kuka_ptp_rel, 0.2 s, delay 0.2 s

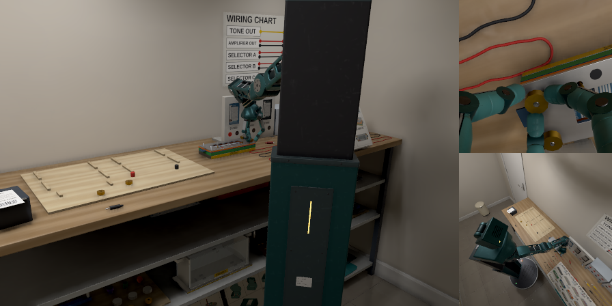R joints -34 51 38 -34 -112 -59, 531 235 57, 0 -1 -100, 5 100 -1, 24, tips 0 -21 152, 16 9 151, -18 10 152. Torso joints 743. Base. Camera -1162 88 503, 95 14 -29, 15 -99 2

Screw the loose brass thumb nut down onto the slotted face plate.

PTP_REL {A1 0.02, A2 0.06, A3 -0.16, A4 0.02, A5 0.08, A6 0.03}
GRIP(26.4)
